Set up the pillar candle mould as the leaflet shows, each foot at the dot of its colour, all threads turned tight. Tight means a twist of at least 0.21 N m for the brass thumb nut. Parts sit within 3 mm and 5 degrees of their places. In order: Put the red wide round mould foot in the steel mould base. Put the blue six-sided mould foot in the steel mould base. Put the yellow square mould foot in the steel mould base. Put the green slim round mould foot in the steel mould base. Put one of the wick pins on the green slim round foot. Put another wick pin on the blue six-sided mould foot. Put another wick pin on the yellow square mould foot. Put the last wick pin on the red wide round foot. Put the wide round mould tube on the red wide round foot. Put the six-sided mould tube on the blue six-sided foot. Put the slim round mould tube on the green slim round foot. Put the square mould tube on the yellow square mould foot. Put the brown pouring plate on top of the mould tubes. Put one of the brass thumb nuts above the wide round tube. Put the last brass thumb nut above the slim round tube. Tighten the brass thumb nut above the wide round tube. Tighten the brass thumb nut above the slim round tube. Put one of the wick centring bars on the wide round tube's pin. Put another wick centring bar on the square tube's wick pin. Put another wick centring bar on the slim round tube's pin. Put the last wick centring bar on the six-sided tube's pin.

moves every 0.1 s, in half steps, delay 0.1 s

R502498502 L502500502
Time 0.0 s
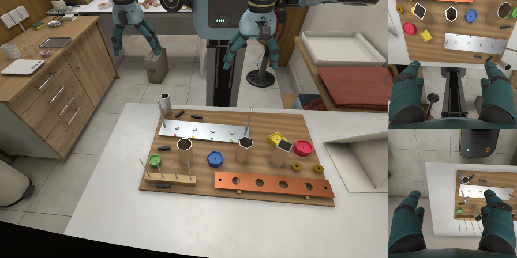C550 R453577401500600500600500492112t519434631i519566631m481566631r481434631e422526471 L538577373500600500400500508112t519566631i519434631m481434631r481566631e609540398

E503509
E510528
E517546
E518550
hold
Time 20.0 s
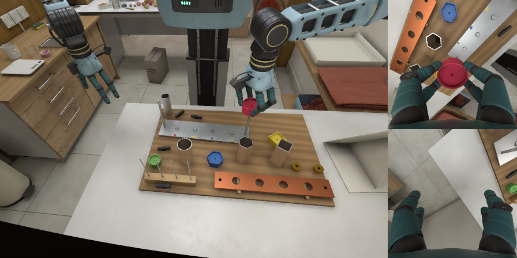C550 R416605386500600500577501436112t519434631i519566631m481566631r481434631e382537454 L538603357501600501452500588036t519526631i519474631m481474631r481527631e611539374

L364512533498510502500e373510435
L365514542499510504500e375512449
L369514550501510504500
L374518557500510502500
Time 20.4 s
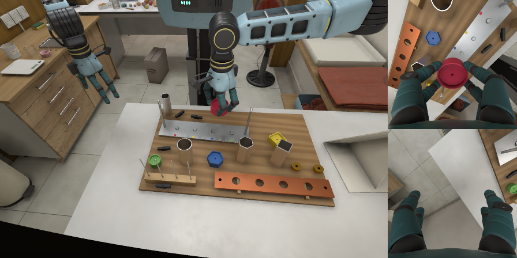C550 R416606386500600500577501436112t519434631i519566631m481566631r481434631e382537454 L514606361502600500457500590036t519526631i519474631m481474631r481527631e589541362

L379524560500508502500
L388542557498508502500
L399560549499508504500
L419582537
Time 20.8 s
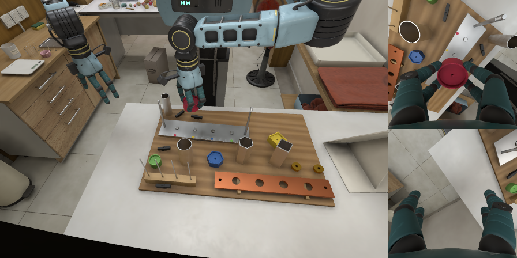C550 R416606386500600500576500436112t519434631i519566631m481566631r481434631e382537454 L492610371502600501462500592036t519526631i519474631m481474631r481527631e567545358

L438596525499504504500
L462606513
L478606504498502502500
L490592500
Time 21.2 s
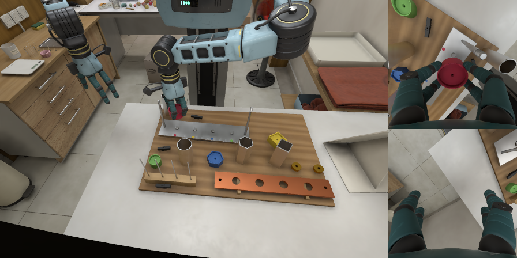C550 R416606386500600500577500436112t519434631i519566631m481566631r481434631e382537453 L480625376501600501465500594036t519526631i519474631m481474631r481527631e553553361

L495570497
L500542498
hold
hold
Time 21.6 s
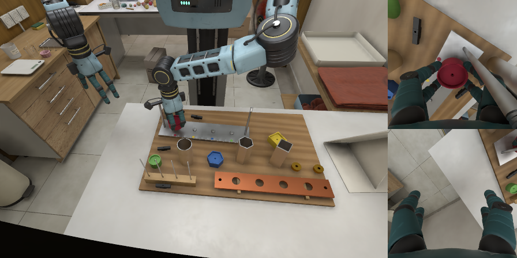C550 R416606386500600500577500436112t519434631i519566631m481566631r481434631e382537453 L478639376501600501465500594036t519526631i519474631m481474631r481527631e549559364

hold
hold
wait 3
L504500501
hold
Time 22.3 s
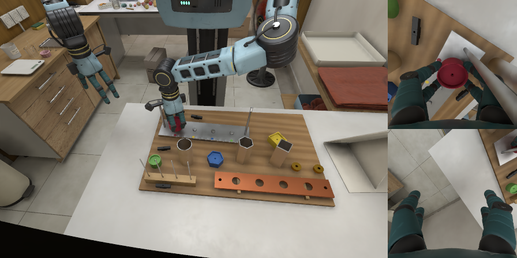C550 R416606386500600500576500436112t519434631i519566631m481566631r481434631e382537453 L478640375500600500465500594036t519526631i519474631m481474631r481527631e550560364

hold
hold
L503504504
L503512504
L503518504
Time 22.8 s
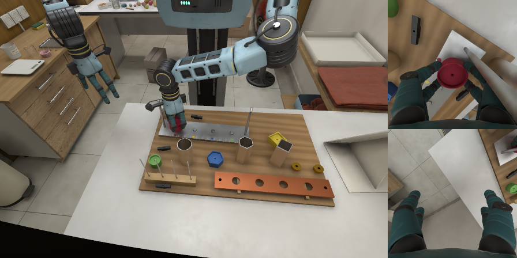C550 R416606386500600500577500436112t519434631i519566631m481566631r481434631e382537453 L479640375500600500465500594036t519526631i519474631m481474631r481527631e550560364

L503518504
L503512504
hold
hold
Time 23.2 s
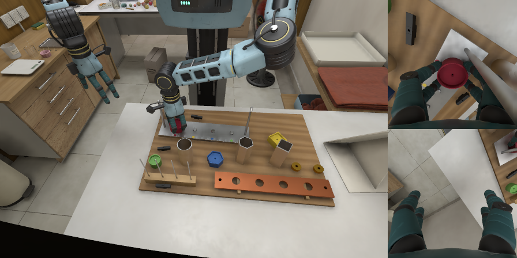C550 R416606386500600500577500436112t519434631i519566631m481566631r481434631e382537453 L479643376500600500465500594036t519526631i519474631m481474631r481527631e550561365

hold
Lt500494499i500511498m500510498r500490498
L502498502t500499500i500499500m500499500r500499500
Lt500502500i500498500m500498500r500502500
Lt500504500i500496500m500496500r500504500
Lt500508500i500493500m500492500r500508500
Lt500509500i500492500m500492500r500508500
Lt500505500i500495500m500495500r500505500
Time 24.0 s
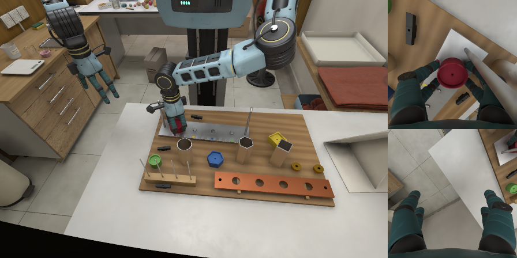C550 R416606386500600500577500436112t519434631i519566631m481566631r481434631e382537453 L479643376500600500465500594048t519533631i519468631m481468631r481532631e550561365

L502494502t500501500r500502500
L508474499
L516446497500498500500t500496500i500503500m500503500r500496500
L528420487500492500500i500506500m500506500r500494500
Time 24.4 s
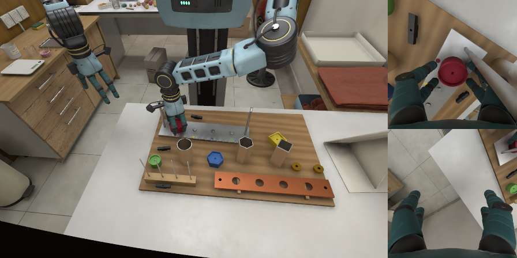C550 R416606386500600500577500436112t519434631i519566631m481566631r481434631e382537453 L479641376500600500465500594055t519535631i519465631m481465631r481536631e550561365

L540406476500482500500i500503500m500503500r500497500
L557410453500466500500t500495499i500508499m500508499r500492499
L570424435502450500500t500499500i500499500m500499500r500501500
L580446415502436498500i500499500m500499500r500501500
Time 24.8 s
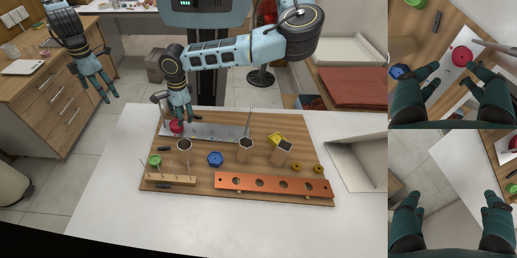C550 R416606386500600500577500436112t519434631i519566631m481566631r481434631e382537453 L486626370500600500453500589044t519531630i519470631m481471631r481530631e558553361

L586464403502428498500
L589478397500424498500
L589490397500422500500t500501500
L583516406500428500500
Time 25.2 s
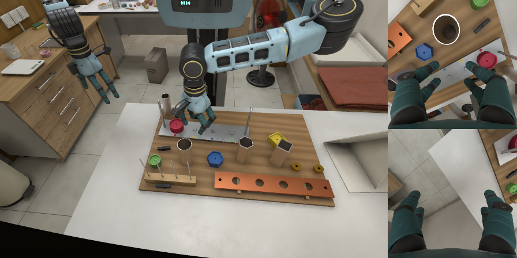C550 R416606386500600500577500436112t519434631i519566631m481566631r481434631e382537454 L500619353500600501421500561047t519531631i519468631m481469631r481532631e573549359

L572544416500436500500
L554574438498452498500
L537588459498468498500
L519586482
